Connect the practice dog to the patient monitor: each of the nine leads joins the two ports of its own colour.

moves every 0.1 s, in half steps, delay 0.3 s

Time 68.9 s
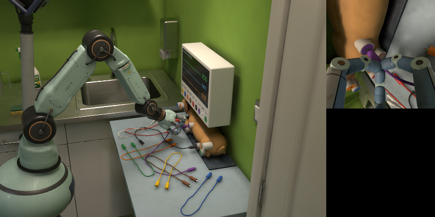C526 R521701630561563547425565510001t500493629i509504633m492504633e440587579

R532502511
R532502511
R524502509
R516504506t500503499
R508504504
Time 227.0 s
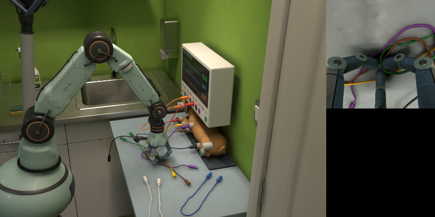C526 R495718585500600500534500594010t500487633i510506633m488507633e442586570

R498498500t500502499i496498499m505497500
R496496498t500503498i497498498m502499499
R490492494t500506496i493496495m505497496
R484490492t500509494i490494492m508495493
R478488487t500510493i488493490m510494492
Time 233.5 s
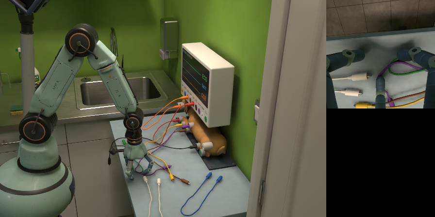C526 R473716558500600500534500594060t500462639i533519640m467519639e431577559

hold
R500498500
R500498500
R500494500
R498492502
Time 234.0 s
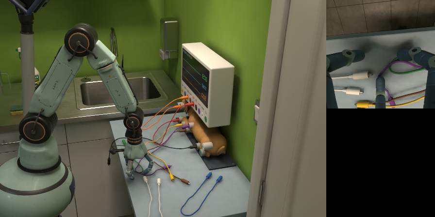C526 R474715558500600500534500594060t500462639i533519640m467519639e431576558

R496486506
R492480510
R492476514
R492470518
R491464522
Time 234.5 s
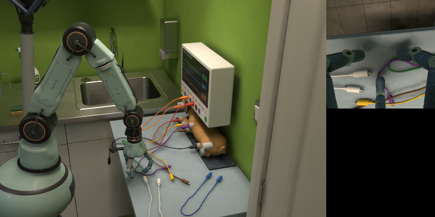C526 R473713558500600500534500594060t500462639i533519640m467519639e429575559

R489460526
R491458530
R493458530
R493466524
R496476516
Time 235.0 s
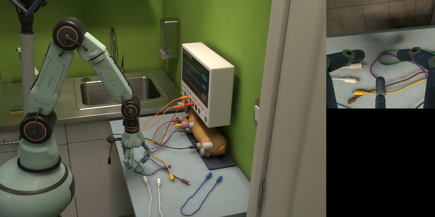C526 R471704564500600500534500594060t500462639i533519640m467519639e419571560

R498488508
R500496502
hold
hold
R506502498496492498500i498498497m503499497
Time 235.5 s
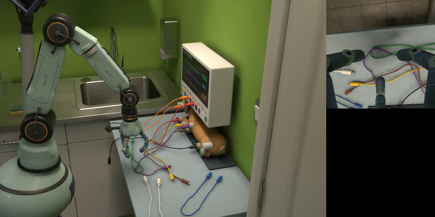C526 R469696569500600500534500594060t500462639i533519640m467519639e412568561

R514504494490484496500t500509495i489494493m511494493
R524506491482472494500t500512493i489494494
R532508487476462493500i491495496m509495496
R538510483472456491500i494496499m506497499
R544510481470450489500t500502500i495497500m504498500
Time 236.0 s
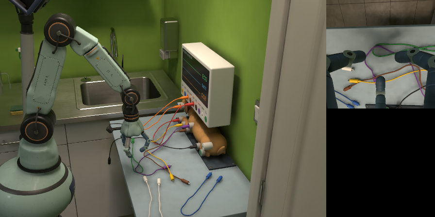C526 R471697568502600495526505597047t500467636i527516635m473515635e413568561

R546512481472448489500t500502500i497498500m503498500
R548512481472450489500t500503500
R550512479472448489500t500504500i499499499
R552512479472448489500t500506498i494496496m505497497
R553512477474448491500t500502500i499500500m501500500
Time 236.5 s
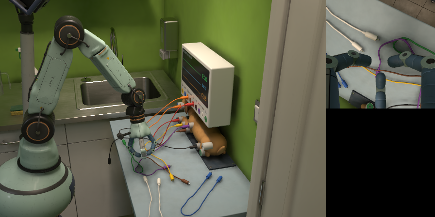C526 R483700563518595474484529594029t500475633i518511633m481511633e419571564

R553512477476448493500t500504498i494497497m506496497
R555512477478450493500t500499501i503502502m498501502
R555512475480452494500
R549512477484456496500
R545512479486462498500
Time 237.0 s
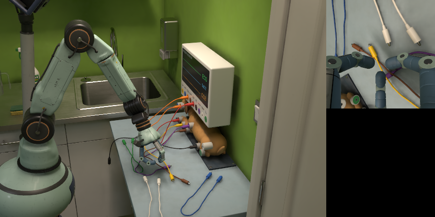C526 R498703557540585467446551567018t500481631i514508631m486508631e427575566

R532510485490472498500
R520504490494480498500
R510502494
hold
hold
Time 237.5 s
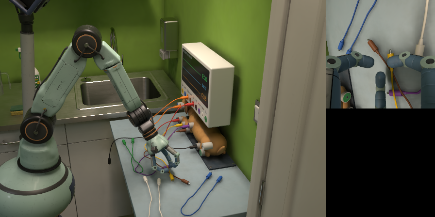C526 R510706552553580472429560538025t500479632i518510633m482510633e434579564

hold
R510500498
R520504494
R534512491498502500500
R542520489498504500500
R536530489
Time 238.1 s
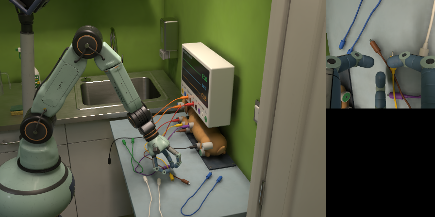C526 R512706551554580473429560536025t500479632i518510633m482510633e435580563

R526536491
R514536496
R506532500t500505500i496497500m505497500
R500522500
R500512500t500505500i495497499m505497499
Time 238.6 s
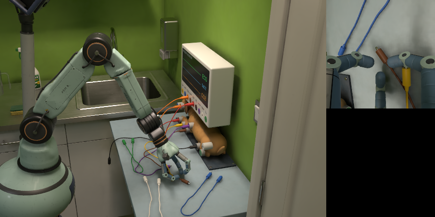C526 R521713548553580471429560537025t500479632i518510633m482510633e444587563

R498506500t500504500i495497500m505498500
Rt500504500i495498500m505499500
R500504500t500501500i495498500m505499500
Rt500499500i499500500m501501500
R500506500t500502498i496498497m503499497
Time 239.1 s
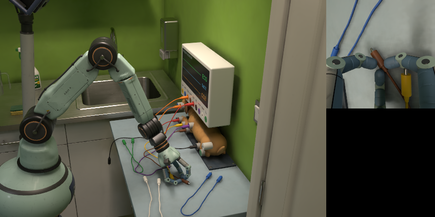C526 R521718548554579471429561536013t500485632i513507632m488505632e448590563

Rt500504498i494498496m506498496
R500502500i494498496
R500498500
R500488502
R500478502t500501500i496498498m504499497
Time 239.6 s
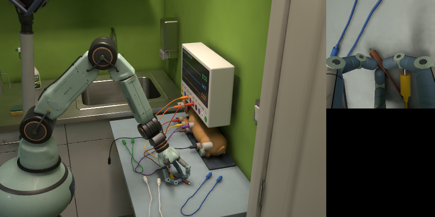C526 R521718548554579471430561536009t500487631i512505633m489504632e448590563

R498468500t500500501i497499498m503499498
R498464500i497499499
R500468500
R500480500t500501500
R500490500m504499498
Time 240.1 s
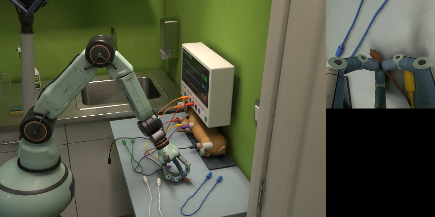C526 R521713549554579471429561537005t500489631i510505632m491504632e445587563

hold
hold
Ri496498498
R502500500t500502499i495498497m505498497
R512500502t500504498i492496495m508496495
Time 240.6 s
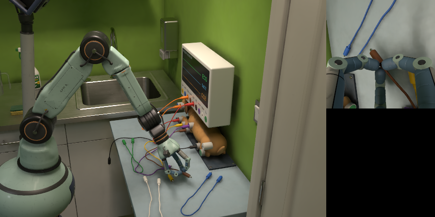C526 R521708549554579471429561537005t500489632i510505632m491504632e441584562

R524500505t500506497i490495493m510495493
R540498511m510496493
R552494517i490496493m511496493
R549482525
R535464535500498500500i489496493
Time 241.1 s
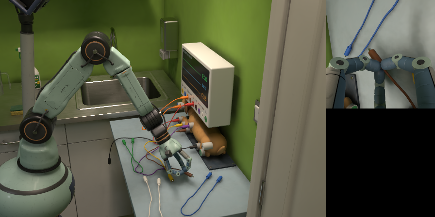C526 R524708549553580471429561536002t500492630i509504632m491503632e442585563

R511448554498490500500t500504498
R488438574494482498500
R474438589492476498500
R468440599492470498500
R464442601490468498500i488495491m512495491
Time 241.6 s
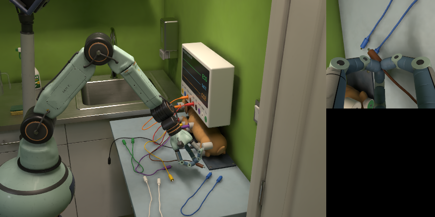C526 R534701558554580473428561534002t500492630i509503633m491503633e442585566

R462440601490468496500t500505497i487494490m513494490
R462440603492466494500t500506496i486494489m515494489
R464442601494466494500t500507496i485493489m515493488
R464440603494468492500
R466442603494468492500i485493488
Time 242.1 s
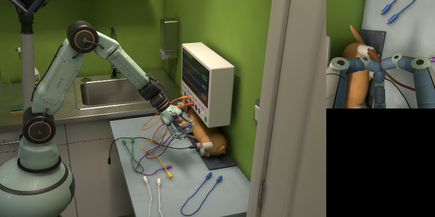C526 R525684585563576482424565508001t500492630i509503633m491503633e427576571

R466448601494468492500
R468456597492470492500
R480476588492476494500
R498500568494482498500t500504498i489495492m512495492
R521516545498488500500
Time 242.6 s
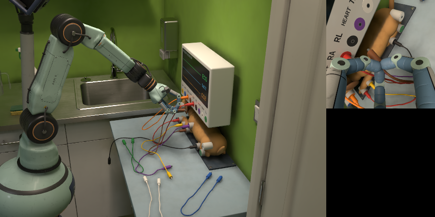C526 R515668614572570498431570481001t500493630i509503633m491503633e415571573

R535522525
R534520511500498500500i488495491m512495491
R522512507
R510506502500500500500
R504500500
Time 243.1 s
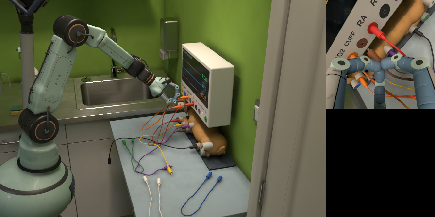C526 R516667631573568505437571468001t500493631i509503634m491503634e418574579

hold
hold
hold
hold
hold
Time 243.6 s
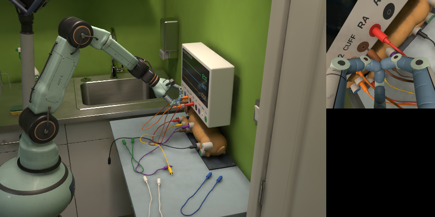C526 R519669632573568505437570467001t500493631i509503634m491503634e421575580

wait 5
R504496502500500496500
R506494506500498492500
R508498508
R510504506502500498500
R512506506
R512504504
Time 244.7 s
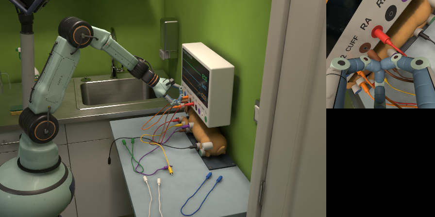C526 R520668632575566506439572467001t500493631i509503633m491503634e421575581

R516500504t500505497m513494490
R522498505t500506496i487493489m514493489
R528498507t500506496i485492488m516492488
R534498509t500506496m516491487
R536500509
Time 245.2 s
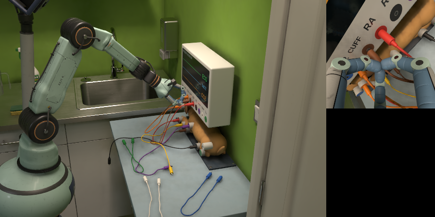C526 R522669633576565506440573468001t500494630i509504634m492504634e423577582

R532502509500500498500
R526504507
R518506504
R508506502
R500506500
